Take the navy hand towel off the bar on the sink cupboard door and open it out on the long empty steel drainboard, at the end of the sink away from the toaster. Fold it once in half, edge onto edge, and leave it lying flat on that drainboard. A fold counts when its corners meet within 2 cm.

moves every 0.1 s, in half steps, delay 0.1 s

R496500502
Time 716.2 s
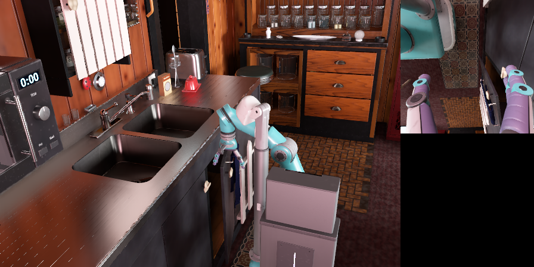C526 R516721618500600500408500540106t500437622i510562623m490562623e565694592

R498504506496504500500
R502510512492508500500t500501500i500499500m500499500
R505520522486516500500t500502501i500498501m500498501
R509528530480526501500t500507503i500495502m500495502
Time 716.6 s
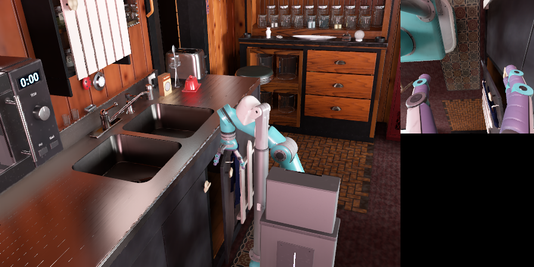C526 R517723620500600495411502546106t500437623i510562623m490562623e565694593

R515540540470536503500t500502500i500499500m500499500
R519550549464544503500t500509503i500493502m500493502
R523556555458552503500t500500498i500499499m500499499
R525560557452558505500t500501498i500498499m500498499
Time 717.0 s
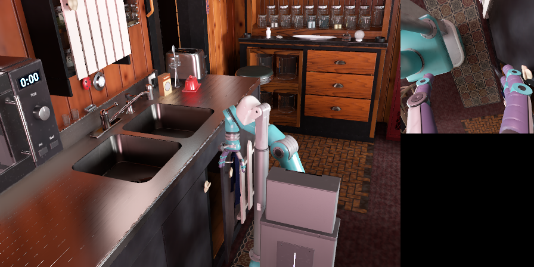C526 R521732629492595471429515569098t500444625i510556625m490556625e567696601

R526562561448564507500
R528564561446566509500t500502499i500498499m500498499
R528566561444568509500t500504499i500497499m500497499
R528566559442568508500t500504500i500496500m500496500
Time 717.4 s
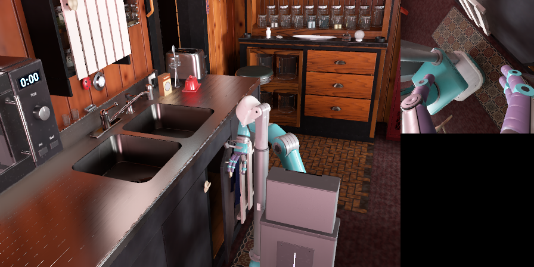C526 R527745641467577445465544583095t500445622i510554624m490554624e572700614

R528568559438570508500t500504500i500496500m500496500
R529568557436572510500i500496500m500496500
R529568557436572510500t500502500i500496500m500496500
R529568555434570510500t500502500i500496500m500496500
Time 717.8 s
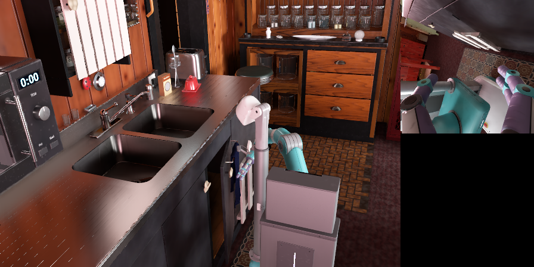C526 R533758652432546443500578562087t500449622i510550623m490550623e580707627

R529568555434568510500t500503500i500496500m500496500
R529568553434568512500t500503500i500496500m500496500
R527568553434568512500t500503500i500496500m500496500
R527566553434564510500t500503500i500496500m500496500
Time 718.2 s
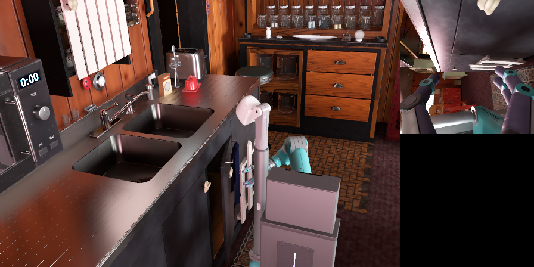C526 R539772664406515468511598514079t500452622i510545623m490545623e589717637

R525566553438560510500t500503500i500495500m500495500
R525566551440558508500t500504500i500495500m500495500
R525564551442556508500i500495500m500495500
R525564551446554509500t500504500i500495500m500495500
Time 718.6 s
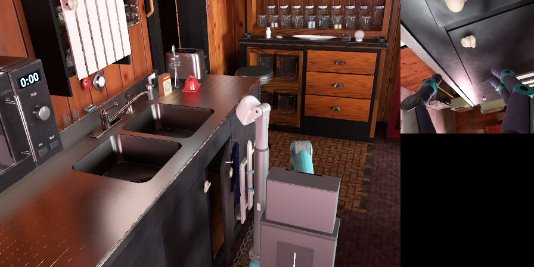C526 R544785675400502506500594466070t500456622i510540623m490540623e596726642

R525564553448552509500i500495500m500495500
R525564553450550507500t500504500i500496500m500496500
R525564553454548507500t500502500i500498500m500498500
R523562553458546507500t500510499i500492499m500492499
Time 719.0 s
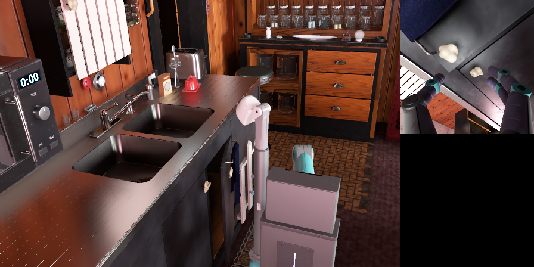C526 R550798687409505540477575438062t500460622i510535623m490535623e597733646

R519564553462544507500t500503500i500496500m500496500
R515564548464542509500t500503500i500496500m500496500
R505564544464540509500t500505500
R495566538466538509500t500507500i500496500m500496500
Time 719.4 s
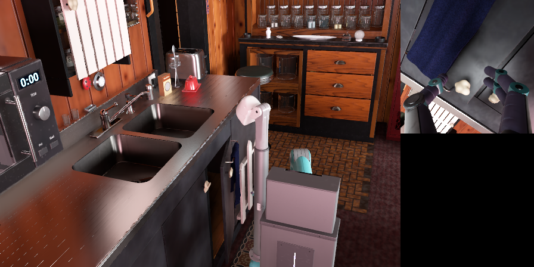C526 R554811697424514563452554431052t500465622i510531623m490531623e594740649

R483568530468534509500t500503500i500499500m500499500
R471570523468530509500t500504500i500496500m500496500
R462572517470528509500t500501500i500501500m500501500
R456574513470528511500i500501500m500501500
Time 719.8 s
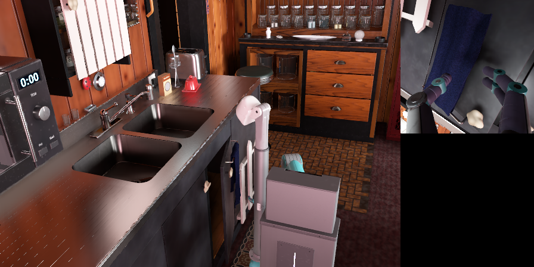C526 R549826702438525574434534433044t500470622i510528623m490528623e583747651

R454574509474528511500i500501500m500501500
R452574509476528513500
R454572509480528513500
R456570507482528514500
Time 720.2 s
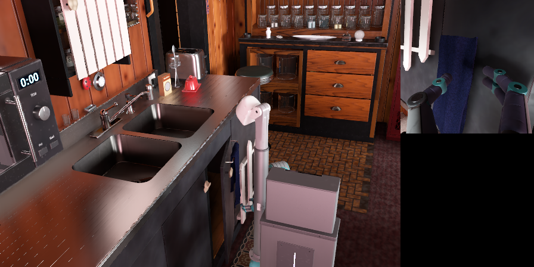C526 R540841704450533580419515444045t500470622i510529623m490529623e569758650

R460562505486524514500
R468552505490520514500
R476540505494516510500
R482530504496512508500
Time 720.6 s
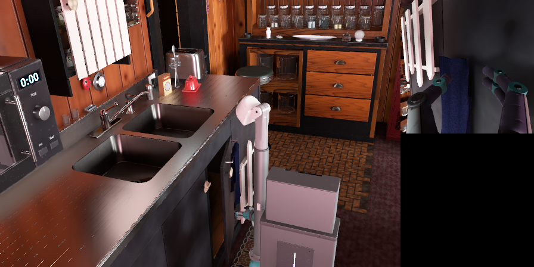C526 R533852705460536584410503456045t500470622i510529623m490529623e560768646

R488520502496508504500
R494510502498504502500
hold
hold
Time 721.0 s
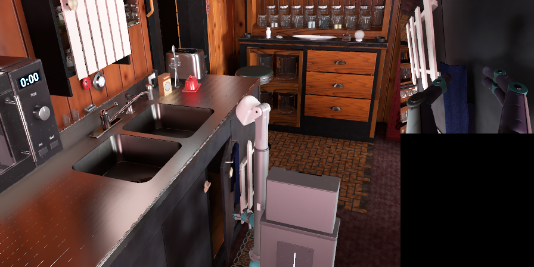C526 R532854705462536585409500459045t500470622i510529623m490529623e558770645

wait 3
R498506504
hold
R498506504
hold
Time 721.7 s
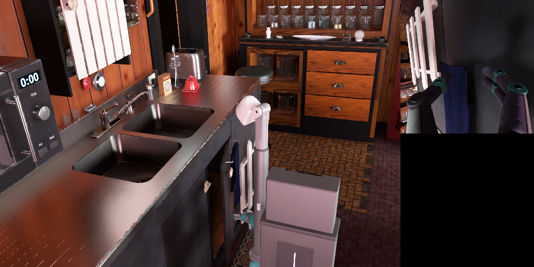C526 R532854705462536585409500459045t500470622i510529623m490529623e558771645

hold
R498510514
R497518528
R495528542500498500500
R495534552
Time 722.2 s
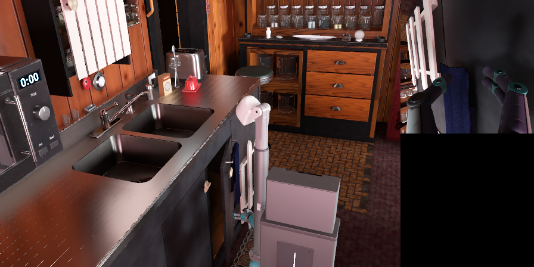C526 R532856709462536585409500459045t500470622i510529623m490529623e560775645

R496536558500498500500
R496536560500498500500
R498528560
R502522560
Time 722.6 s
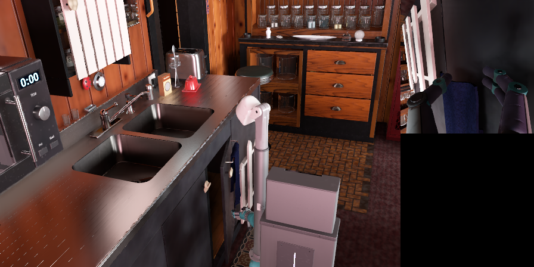C526 R531863721460535585409500458045t500470622i510529623m490529623e564788644

R502512560
R503504556500502498500
R505490546500504498500
R503478536
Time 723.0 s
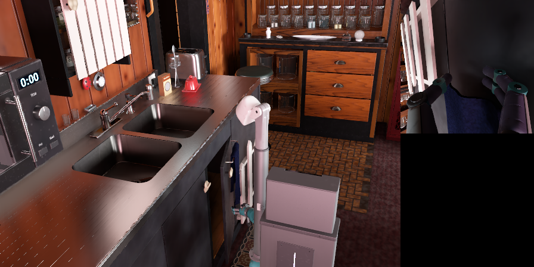C526 R532863732461536585409500458045t500470622i510529623m490529623e568798640

R503472532
R503472528
R501476524
R500484518
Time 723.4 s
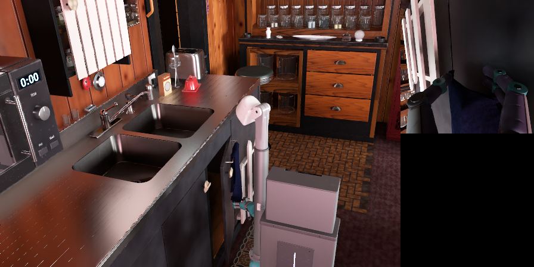C526 R534856737462536585409500459045t500470622i510529623m490529623e569793643

R498494514
hold
hold
hold
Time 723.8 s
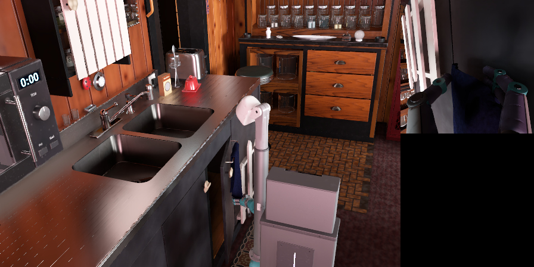C526 R534854738462536585409500459045t500470622i510529623m490529623e569792643

hold
hold
R498506506t500505500i500495500m500495500
hold
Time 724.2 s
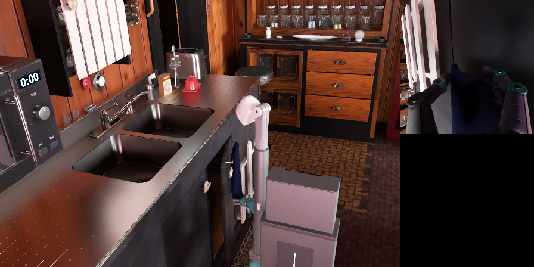C526 R534854738462536585409500459043t500471622i510528623m490528623e569792643

Rt500505500i500495500m500495500
Rt500505500i500495500m500495500
Rt500505500i500495500m500495500
Rt500505500i500495500m500495500
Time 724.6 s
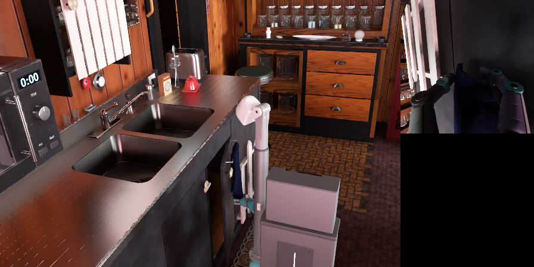C526 R534854738462536585409500459031t500477622i510522623m490522623e569791644

Rt500505500i500495500m500495500
Rt500505500i500495500m500495500
Rt500505500i500495500m500495500
Rt500505500i500495500m500495500
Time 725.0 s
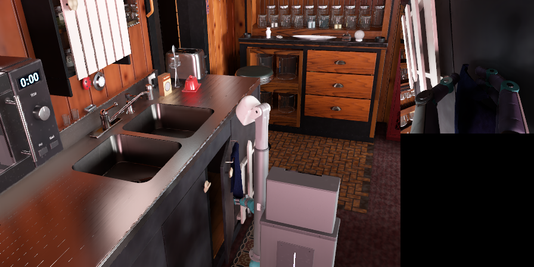C526 R534854738462536585409500459019t500483622i510517623m490517623e569791644

Rt500505500i500495500m500495500
Rt500505500i500495500m500495500
Rt500505500i500495500m500495500
Rt500505500i500495500m500495500
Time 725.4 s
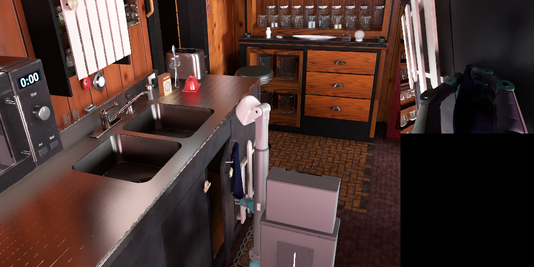C526 R534854738462536585409500459008t500489622i510511623m490511623e569791644

Rt500505500i500495500m500495500
Rt500505500i500495500m500495500
Rt500505500i500494500m500494500
Rt500506499i500493499m500493499
Rt500502499i500492499m500492499
Ri500491498m500491498
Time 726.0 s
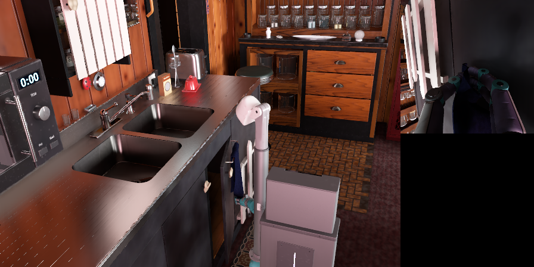C526 R534854738462536585409500459002t500491624i510508625m490507625e569791644

Rt500510496i500492497m500492497
Rt500518492i500488494m500489494
Rt500524488i500484491m500484491
hold
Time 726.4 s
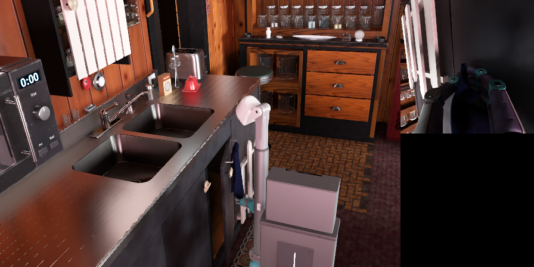C526 R534854738462536585409500459000t500491624i510506625m490506625e569791644

hold
hold
hold
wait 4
R502500504502498496500
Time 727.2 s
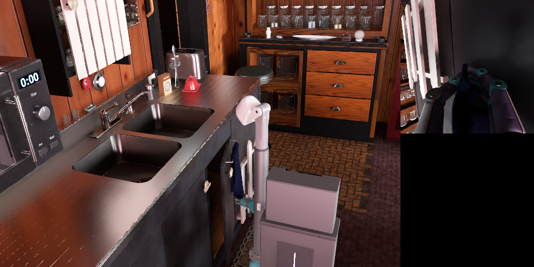C526 R534854738462536585409500459000t500492623i510507625m490505624e569791644

R508494502506496492500
R518486500512492484500
R524480501519490480500
R530474499523488477500
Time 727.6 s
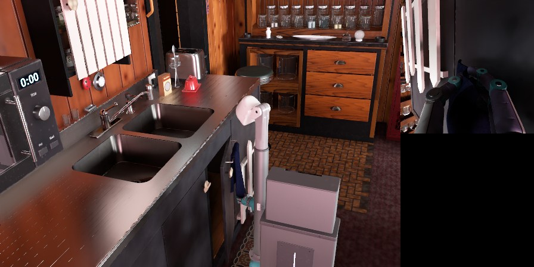C526 R537850738461532586412513455000t500492623i510507625m490505624e570785647

R532472497523488475500
R534470497523488473500
R532470499523486473500
R532470499525486473500
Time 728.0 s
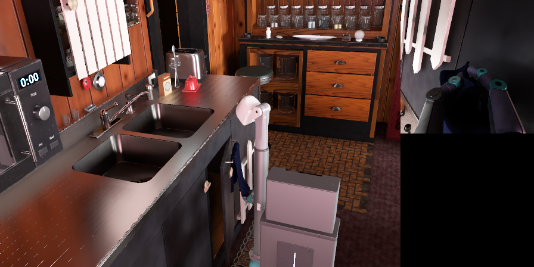C526 R545843736458525587421537451000t500493623i510507625m490506624e575776650

R534470499525486473500
R532466499523488475500
R530464499523488475500t500520489
R526456499525490473500
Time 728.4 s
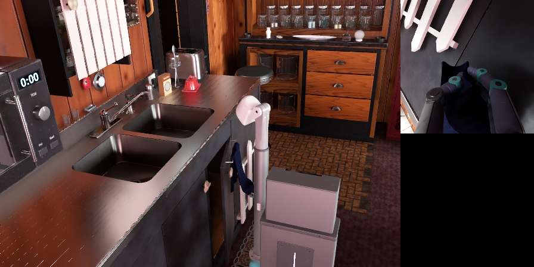C526 R552835736454519587435559453000t500493623i510507625m490506624e580770652

R522448499525494473500
R516440498525496473500
R516436500527496473500
R516432500527496473500
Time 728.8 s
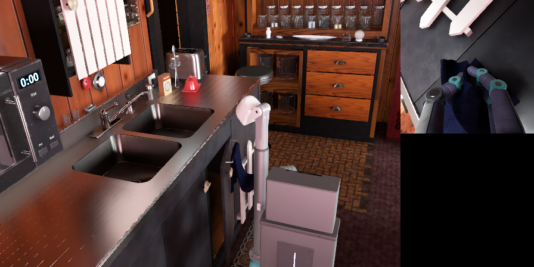C526 R556822735454512588450579464000t500493623i510506625m490506624e583760652

R514432500527496473500
R512432500527496475500
R512430500525496475500
R510426500525498475500
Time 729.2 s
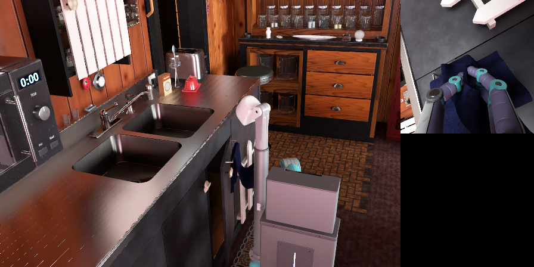C526 R559806734453504588468592479000t500493623i510506625m490506624e586749651

R506422500523498477500
R498414502520500483500
R494404504520500485500
R490398504518502486500
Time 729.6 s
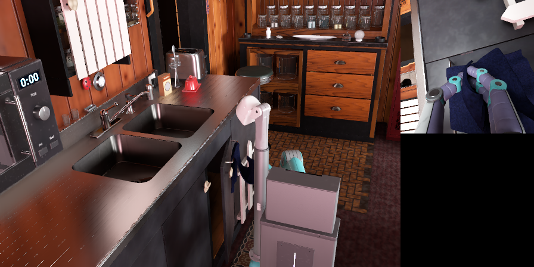C526 R560787734453497588482598494000t500493623i510506625m490506624e586736648

R490396504518502488500
R488394504518500488500
R490396504518500488500
R490396504516502488500
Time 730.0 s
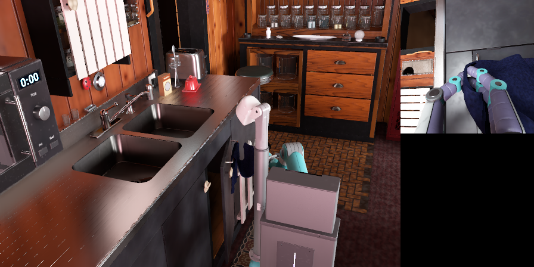C526 R558765735453489588490599507000t500493623i510506625m490506624e585723641

R488394504516502488500
R486394504516502488500
R488396504514502488500
R486396504512502490500
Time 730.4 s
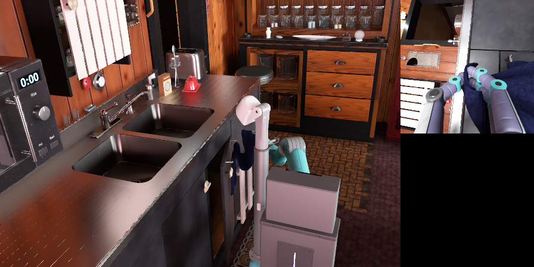C526 R556742735453484587499598518000t500493623i510506625m490506624e584713634

R486394504510502494500
R486394506510502494500
R486394506508502494500
R484396504508502494500
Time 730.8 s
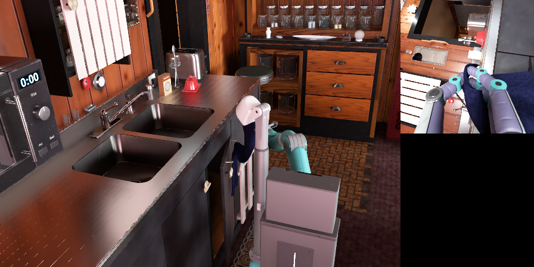C526 R553719736453480586504597525000t500493623i510506625m490506624e584707627

R484396504508502496500
R486394504508502496500
R486396504508502494500
R486400504508502494500
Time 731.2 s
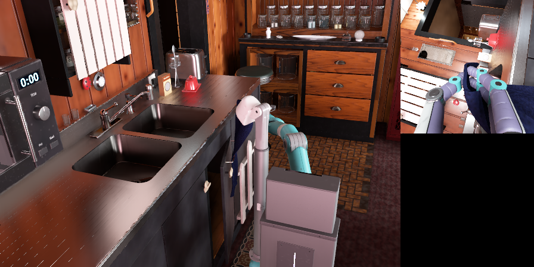C526 R550696736454476585508595531000t500493623i510506625m490506625e583704624

R486410504506502496500
R490432504506502496500
R492454504
R496478504
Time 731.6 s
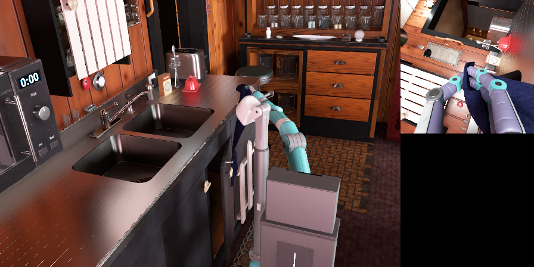C526 R548680736454474585511593534000t500493623i510506625m490506625e582705625

hold
hold
hold
hold
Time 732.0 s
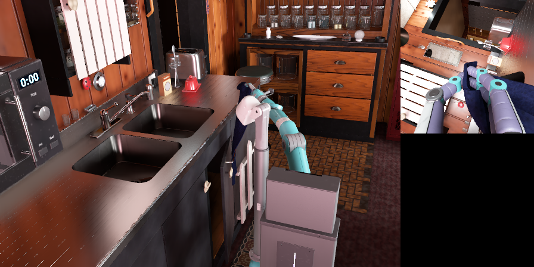C526 R548679736454474585511593534000t500493623i510506625m490506625e582705625

hold
R496502504
hold
hold
